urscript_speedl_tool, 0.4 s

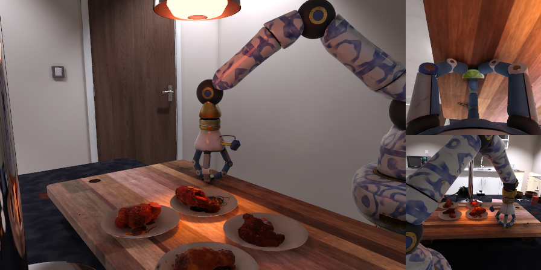R 20 288 869, 0 100 0, -95 0 -31, 23, tips 0 -20 132, 16 10 132, -17 10 132. Camera 377, 0 18 98, 100 0 0

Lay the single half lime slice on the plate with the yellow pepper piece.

speedl(in_tool([0.003, 0.002, -0.019, 0.00, 0.00, -0.01]), a=5)
rq_move(217)
set_thumb([0.000, 0.006, -0.002])
set_index([-0.004, -0.003, -0.005])
set_middle([0.003, -0.003, -0.005])
